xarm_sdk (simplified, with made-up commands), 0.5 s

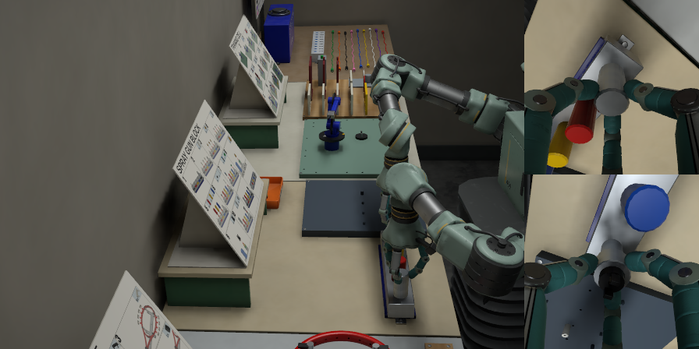R 399 -33 88, 0 0 -100, 98 -20 0, 30, tips 0 -23 146, 21 10 146, -19 12 146. L 423 222 91, 0 0 -100, 48 87 0, 27, tips 0 22 146, 18 -11 146, -19 -10 146. Base. Camera 693 1540 1037, 2 -89 -46, -100 0 -5
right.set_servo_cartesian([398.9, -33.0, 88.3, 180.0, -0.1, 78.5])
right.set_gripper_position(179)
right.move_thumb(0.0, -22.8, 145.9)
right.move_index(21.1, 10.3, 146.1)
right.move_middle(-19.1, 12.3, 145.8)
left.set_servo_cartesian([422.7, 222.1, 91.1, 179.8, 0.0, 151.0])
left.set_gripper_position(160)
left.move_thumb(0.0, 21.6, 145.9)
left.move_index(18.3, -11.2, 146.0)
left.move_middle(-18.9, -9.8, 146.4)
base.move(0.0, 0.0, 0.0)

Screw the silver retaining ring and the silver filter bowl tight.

right.set_servo_cartesian([398.8, -32.7, 89.0, 179.9, 0.2, -0.1])
right.set_gripper_position(93)
right.move_thumb(0.0, -7.4, 138.8)
right.move_index(1.0, 1.4, 135.1)
right.move_middle(-2.1, -0.7, 135.8)
left.set_servo_cartesian([422.7, 222.2, 91.5, 180.0, 0.1, 72.4])
left.set_gripper_position(68)
left.move_thumb(0.0, 6.6, 138.9)
left.move_index(-0.7, 0.8, 135.0)
left.move_middle(2.2, 0.3, 134.4)
base.move(-0.2, 0.1, 0.0)
